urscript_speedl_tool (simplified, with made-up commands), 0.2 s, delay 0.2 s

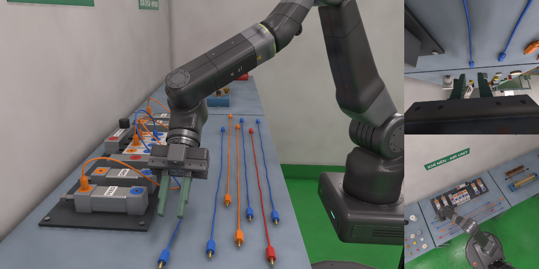R -58 331 508, -13 65 -75, 99 3 -15, 24. Base. Camera 1194, 0 34 94, 100 1 0

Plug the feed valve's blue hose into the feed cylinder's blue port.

speedl(in_tool([-0.001, 0.000, -0.002, 0.00, 0.00, 0.00]), a=5)
rq_move(199)
set_base([0.000, 0.000, 0.00])
